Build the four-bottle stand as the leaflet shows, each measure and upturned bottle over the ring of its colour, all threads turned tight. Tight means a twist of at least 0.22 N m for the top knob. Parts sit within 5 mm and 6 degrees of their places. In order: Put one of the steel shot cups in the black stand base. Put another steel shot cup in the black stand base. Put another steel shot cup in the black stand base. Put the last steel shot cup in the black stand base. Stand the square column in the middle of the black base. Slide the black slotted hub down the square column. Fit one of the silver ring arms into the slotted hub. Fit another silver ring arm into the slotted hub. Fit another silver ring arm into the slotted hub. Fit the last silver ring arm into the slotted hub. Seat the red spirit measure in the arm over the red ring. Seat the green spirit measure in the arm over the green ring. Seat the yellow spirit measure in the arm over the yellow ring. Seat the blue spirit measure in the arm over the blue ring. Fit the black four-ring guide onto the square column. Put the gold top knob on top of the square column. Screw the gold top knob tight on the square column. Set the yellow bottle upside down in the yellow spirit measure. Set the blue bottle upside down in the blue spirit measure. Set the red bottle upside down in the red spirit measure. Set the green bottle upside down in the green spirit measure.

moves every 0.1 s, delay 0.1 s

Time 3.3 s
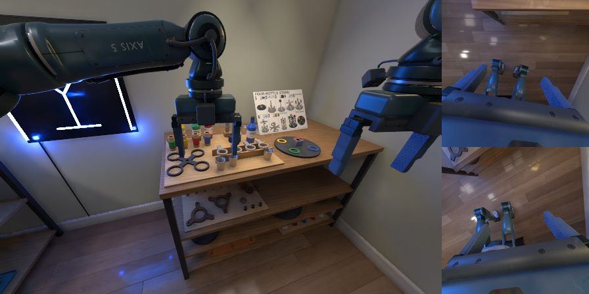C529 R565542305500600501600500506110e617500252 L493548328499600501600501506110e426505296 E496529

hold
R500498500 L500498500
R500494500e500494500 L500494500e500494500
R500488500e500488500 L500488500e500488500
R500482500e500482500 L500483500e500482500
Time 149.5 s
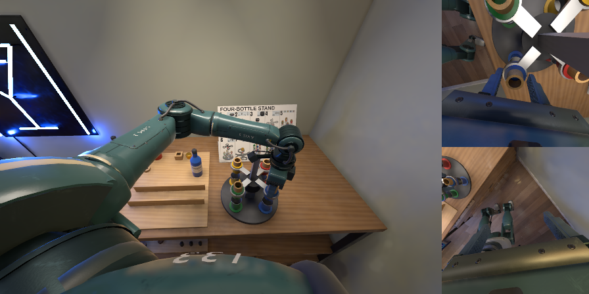C540 R595538257500600500586500449110e609496184 L545614329499600500542500591050e471551340 E530540

L474457498500498500500
L457473496500497500500
L443493495500496500500
L437507495499495500500
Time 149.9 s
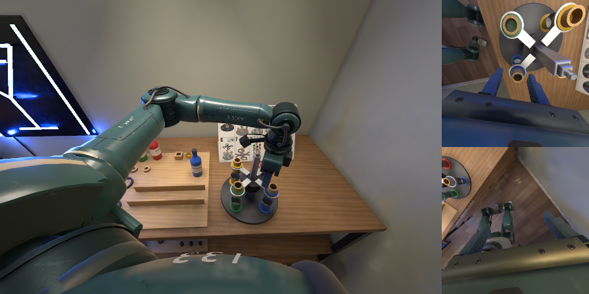C540 R595538257500600500586500449110e609496184 L535599329500600501540499592050e461544343 E530540

L436511494499495501520
L437513494499495501500
L437513494499496501500
L437513494500496500500
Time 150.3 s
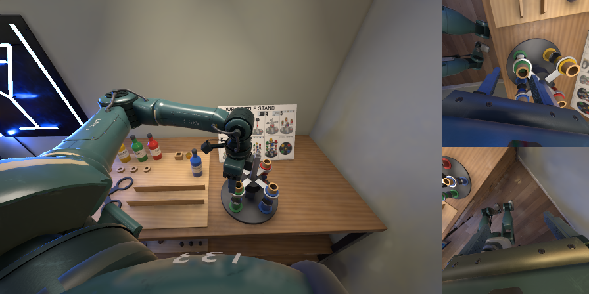C540 R595538257500600500586500449110e609496184 L509602327500600501533499594064e435546341 E530540

L437512494500495500500e436497468
L438511494500495500500
L438511494499495501500
L438512495499496501500
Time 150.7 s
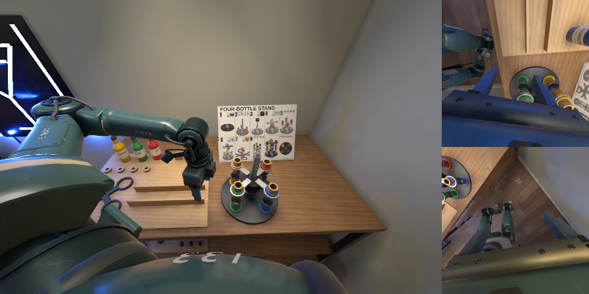C540 R595538257500600500586500449110e609496184 L482607325501600501527499596070e407546327 E530540

L438512496500495500500
L439511495501495500500
L439511495500495500500
L438512496500495500500
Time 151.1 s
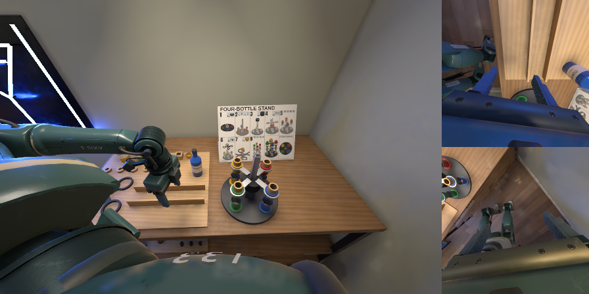C540 R595538257500600500586500449110e609496184 L456612323500600501521499598070e385543302 E530540

L438512497501495500500
L438512496501495501500
L438511497500495501500
L437511500500495500500e499489457
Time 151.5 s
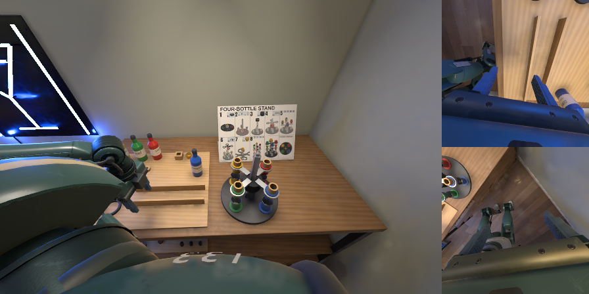C540 R595538257500600500586500449110e609496184 L430617321500600501514499599070e377536274 E530540

L437512505501495500500e501495469
L439512513501496500500e501500486
L441512520500496501500e500504501
L444510529500495501500e499508513
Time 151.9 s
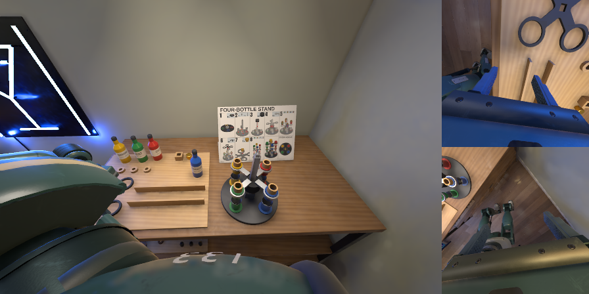C540 R595539257500600500586500449110e610496184 L403623322500600500507500600070e376533261 E530540

L447510535500495501500e498512521
L449510538501496501500
L453510537501496501500
L467514528500497501500
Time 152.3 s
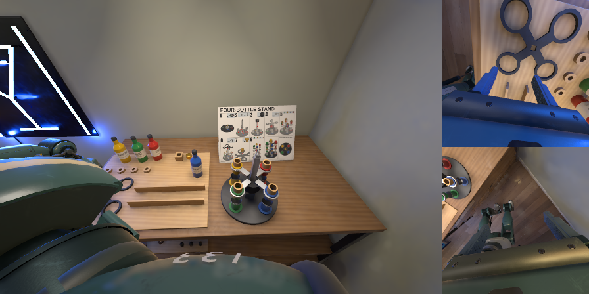C540 R595539257500600501586500449110e610497184 L381628335500600500500500600070e376538269 E530540

L481516517500498501500
L492512507
hold
hold
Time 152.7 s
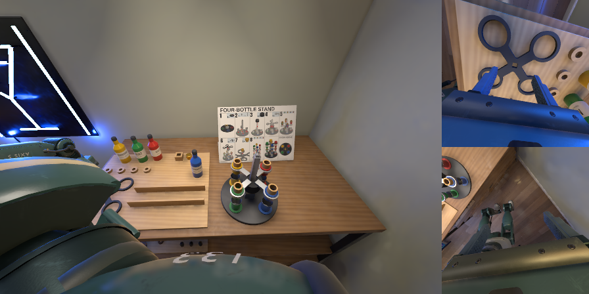C540 R595539257500600500586500449110e610497184 L371633343500600500497500600070e377541278 E530540

hold
L501510500
L501520500e501507508
L501528500
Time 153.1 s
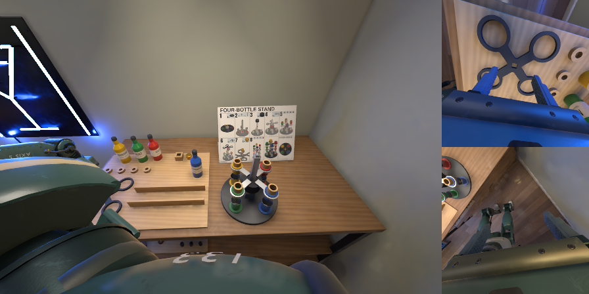C540 R595539257500600500586500449110e610497184 L371634343500600500497500600070e377541279 E530540

L500529499
L500527499
L500522499500500500478
L500512500
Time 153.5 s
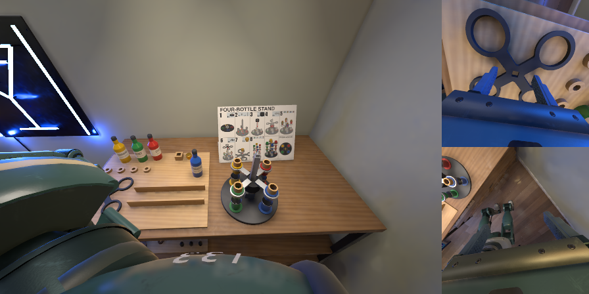C540 R595539257500600500586500449110e609496184 L371646343500600500497500600070e378543285 E530540

L500504500
hold
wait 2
L500498500500500500493
L501488500500500500504
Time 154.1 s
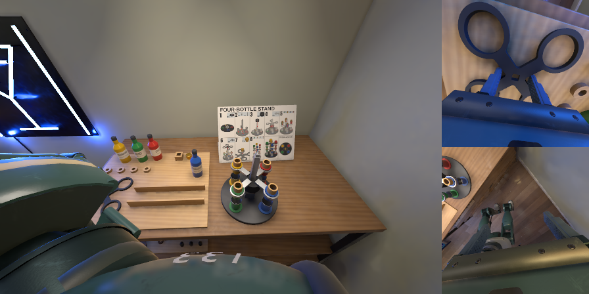C540 R595539257500600500586500449110e609496184 L371649343500600500497500600054e379544287 E530540

L503474500
L511462500500501500500e495492476
L521456500e495493474
L535460501
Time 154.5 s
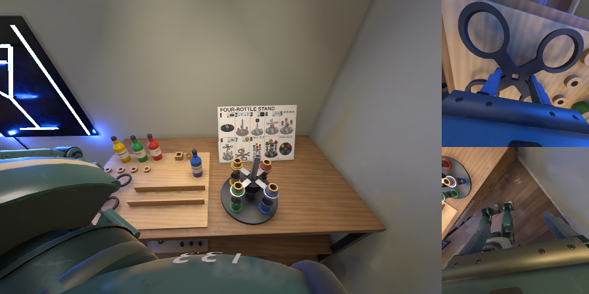C540 R595539257500600500586500449110e610496184 L373640343500600500498500600054e377542281 E530540

L547468500
L556475500499501499500
L560477500
L560479500499501499500e502502511
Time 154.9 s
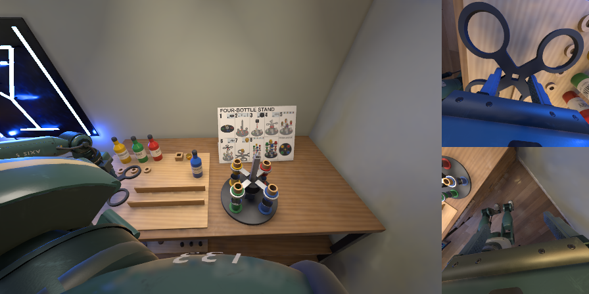C540 R595540257500600500586500449110e610497184 L391626343499600500498500600054e376539276 E530540

L560480500e503504516
L560479501500502500500e504506521
L560479501e506506527
L560479500
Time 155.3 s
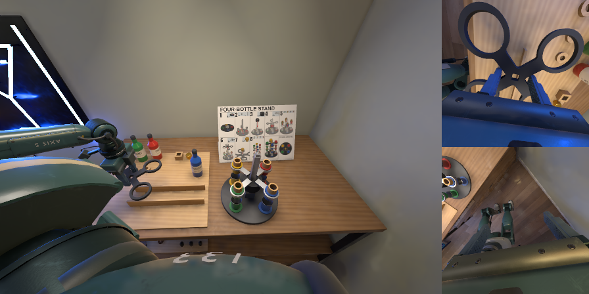C540 R595539257500600500586500449110e609496184 L416616343499600500500500600054e378539283 E530540

L560479500499501499500
L559480500
L559480501499501500500
L559479500
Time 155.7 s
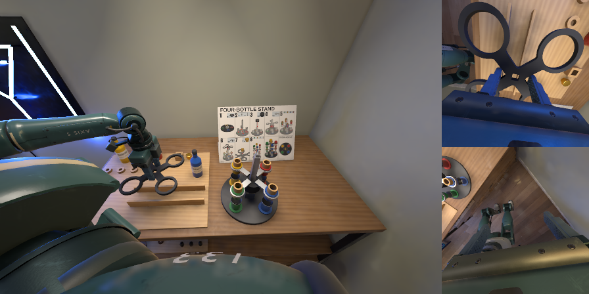C540 R595539257500600500586500449110e610496184 L441608344500600500501500600054e383542298 E530540

L559479501500501500500
L559479501
L559479501500501500500
Re500501500 L559479501500501500500e547496542
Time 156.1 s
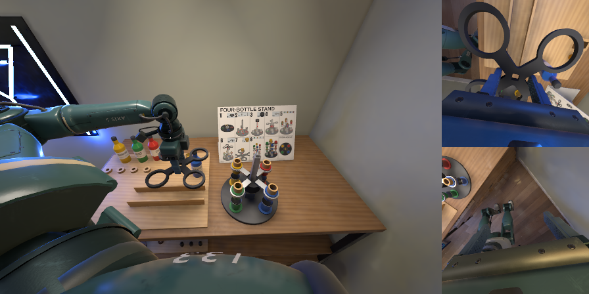C540 R595539257501600500586500449110e610496184 L467599344499600500502500600054e396544318 E530540

L560479501e550493538
L559479501500501500500e553493533
L559479501e556492528
L560480501500501500500e557490523
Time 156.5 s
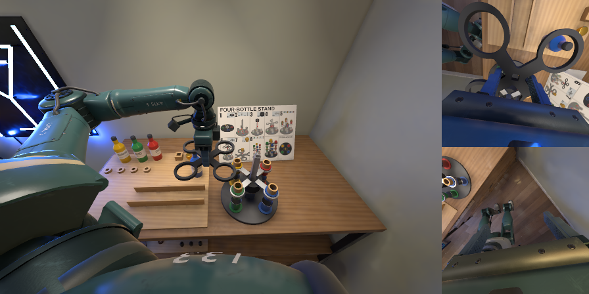C540 R595539257501600500586500449110e609496184 L491590345499600500503500600054e418542334 E530540

L560480501
L559479501500502499500
L556480501
L547488501501501499500
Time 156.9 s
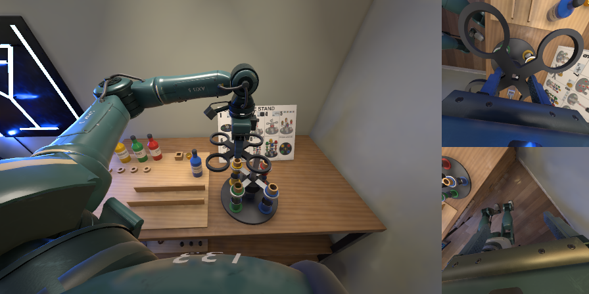C540 R595539257500600500586500449110e609496184 L517582345499600500505500600054e443538342 E530540

L535497501
L518507501
L506512501
L500509501
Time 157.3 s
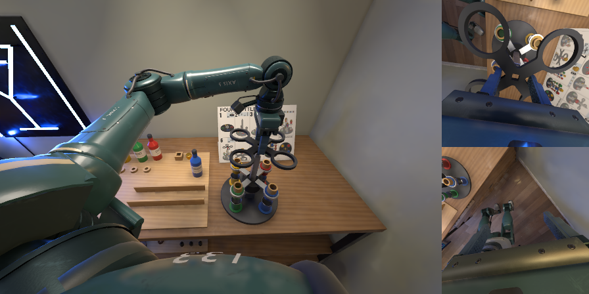C540 R595539257500600500586500449110e609496184 L532580345500600500506500600054e458536342 E530540

L499503500
hold
hold
L499505500
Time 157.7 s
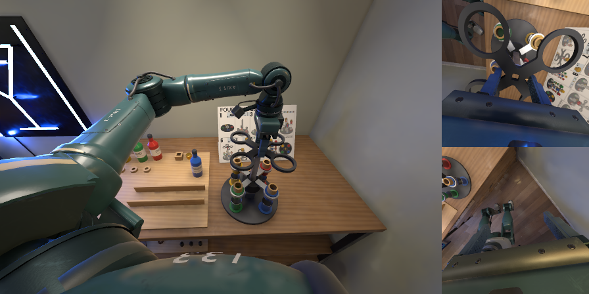C540 R595539257500600500586500449110e609496184 L532582345500600500506500600054e458538342 E530540

L499509500
L499509500
L499507500
L500507500
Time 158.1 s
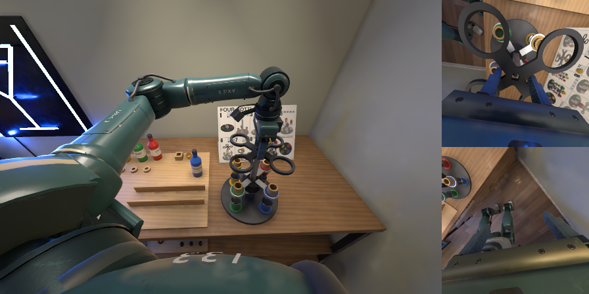C540 R595539257500600500586500449110e610496184 L532585345500600500506500600054e457539343 E530540

L500508500
L500505500
hold
hold
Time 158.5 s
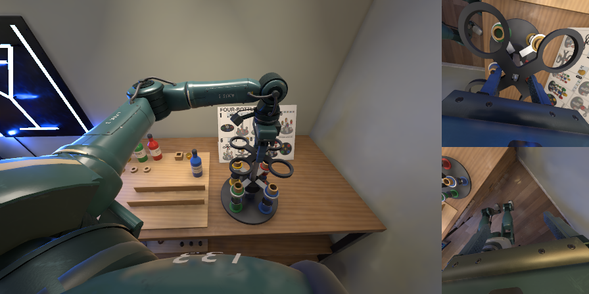C540 R595539257500600500586500449110e610496184 L532588345500600500506500600054e457540343 E530540

L500501500
L500503500500500500514
L500503500
hold
hold
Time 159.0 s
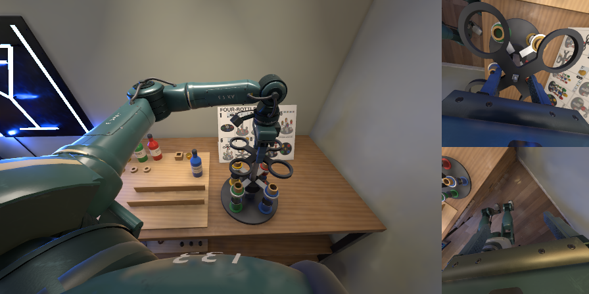C540 R595539257500600500586500449110e610496184 L532589345500600501506499600054e457541343 E530540

hold
hold
hold
hold
L500498500
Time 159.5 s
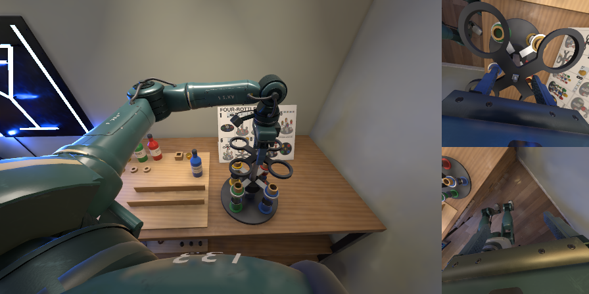C540 R595539257500600500586500449110e610496184 L532589345500600500506500600068e457541343 E530540

L500486500
L497474503
L480476515500499500500
L462487528500497500500
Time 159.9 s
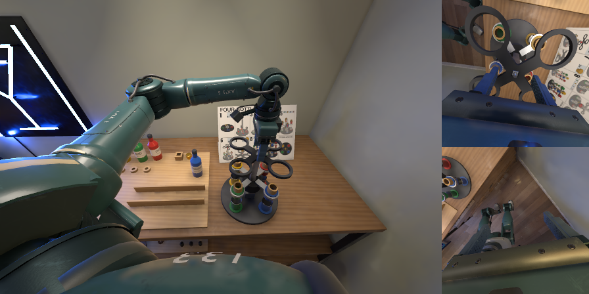C540 R595539257500600500586500449110e609496184 L531583345500600500506500600068e457538343 E530540

L450497536500497500500
L448502539500497500488
L447505539500497501500e460501493
L447505539500496501500
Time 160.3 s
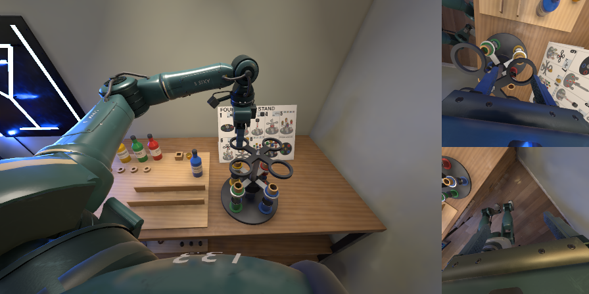C540 R595539257500600500586500449110e610496184 L513580359500600500502500600062e441538342 E530540

L447505540500496500500
L447507540500497500500
L448509539501497500500
L449512539501496500500
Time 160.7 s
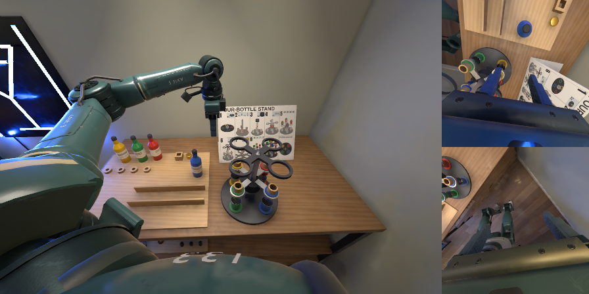C540 R595539257500600500586500449110e610497184 L490583375500600499497501600056e427540338 E530540

L450519538501496500500
L453528536500497501500
L457538532500497501500
L463546528
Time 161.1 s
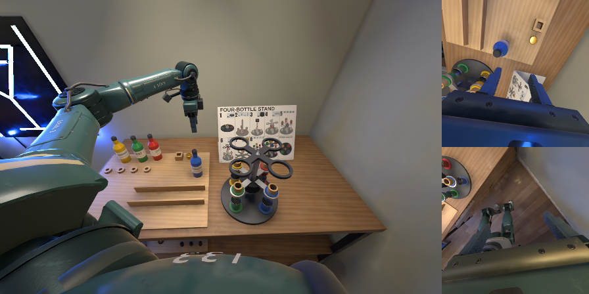C540 R595539257500600500586500449110e610497184 L469591391500600499492501600056e420543335 E530540

L471554521501498500500
L479560516
L487562510501499500500e508519502
L494559506e512518503
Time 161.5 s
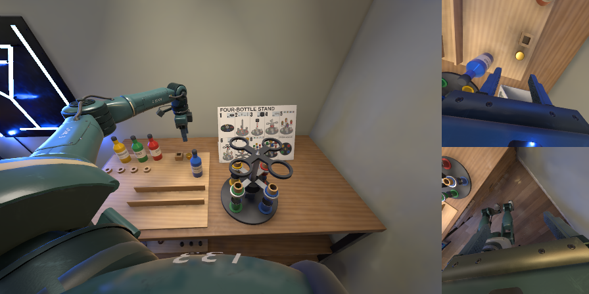C540 R595539257500600500586500449110e610497184 L456613400499600499489501599056e420550335 E530540

L498549503
L500536501
L500519500
hold
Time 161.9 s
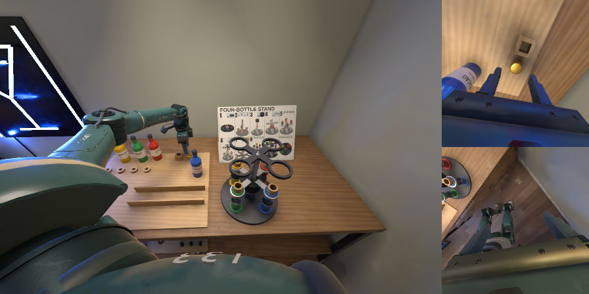C540 R595539257500600500586500449110e610497184 L454634402499600500489500599056e425557336 E530540

hold
hold
hold
L503512503
L505524506500499500500
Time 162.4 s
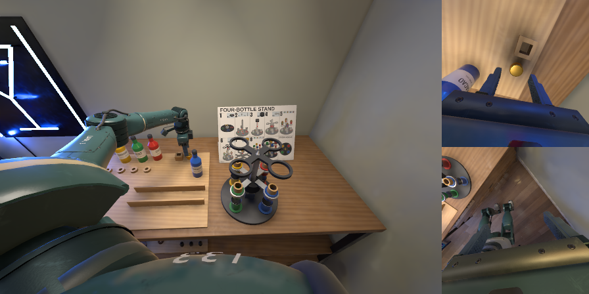C540 R595539257500600500586500449110e610497184 L454635402499600500489500599056e425558336 E530540

L505531504
L502528502501500500471
L500517500
hold
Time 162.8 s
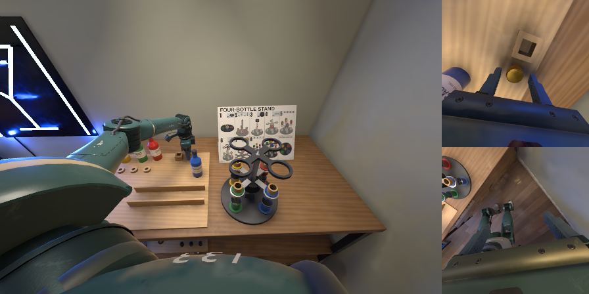C540 R595539257500600500586500449110e610497184 L456646403499600500488500599055e433564337 E530540

hold
hold
hold
L500498501
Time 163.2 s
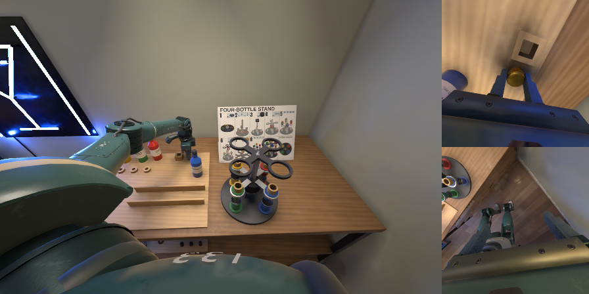C540 R595539257500600500586500449110e610497184 L456648403499600500488500599032e433565337 E530540

L500487500500500500493
L501473499500499500504
L502460498500498500500
L505454496499496500500
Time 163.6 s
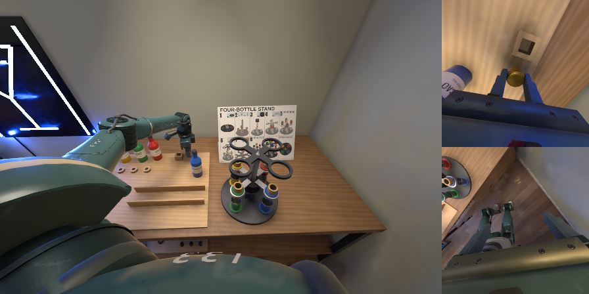C540 R595539257500600500586500449110e610497184 L456640403499600501487499599032e430562337 E530540

L508450493499492500500
L512450490499488500500
L517452487499483500500
L523454483499478499500
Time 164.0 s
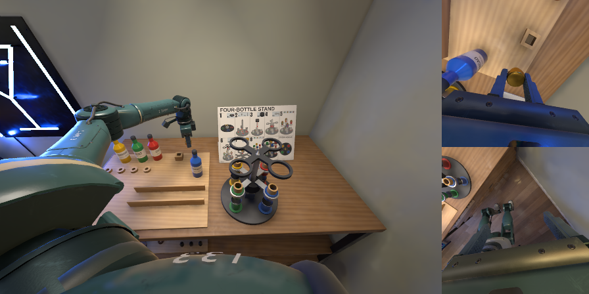C540 R595539257500600500586500449110e610497184 L460619400499600500474499596032e423553336 E530540

L528456478499472500500
L533459474499466500500
L538464471499461500500
L542468468499457500500
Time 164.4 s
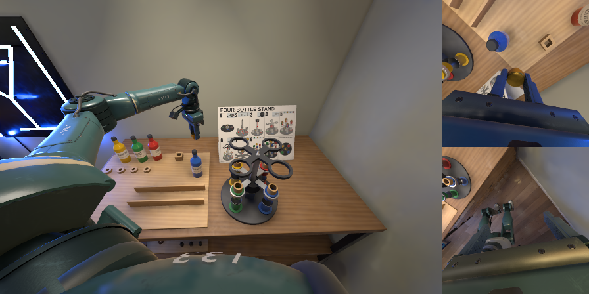C540 R595539257500600500586500449110e610497184 L472601391499600501436499577032e421547336 E530540

L545472466499454500500e512489506
L546474464499452500500e518488507
L547475463499450500500
L547476463499450500500
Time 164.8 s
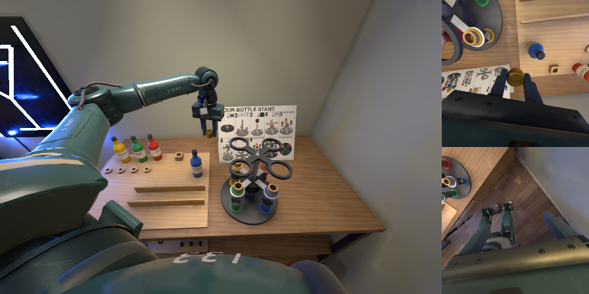C540 R595539257500600500586500449110e610496184 L491590377499600501402499521032e426542338 E530540

L548475464499450500500
L547475464499451500500
L547475464499451500500
L546476464499451500500
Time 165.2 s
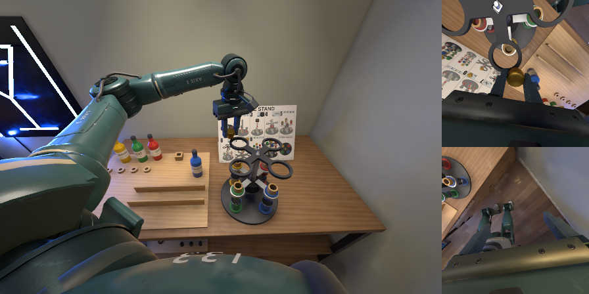C540 R595539257500600500586500449110e610496184 L511579361499600501412499452032e438538341 E530540

L547476464499450500500e540481501
L544482466499453500500e540483499
L531503476500467500500
L515525488500483500500
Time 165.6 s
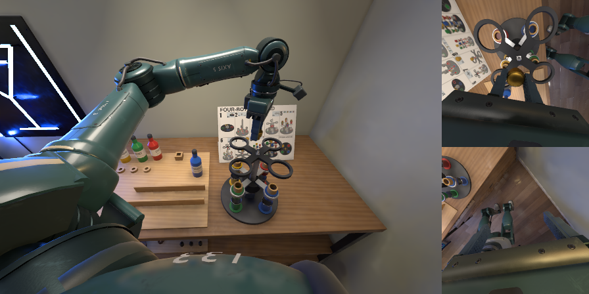C540 R595539257500600500586500449110e609497184 L530571347499600500461500408032e455531342 E530540

L504531497
L500522500500498499500
L500510500
hold
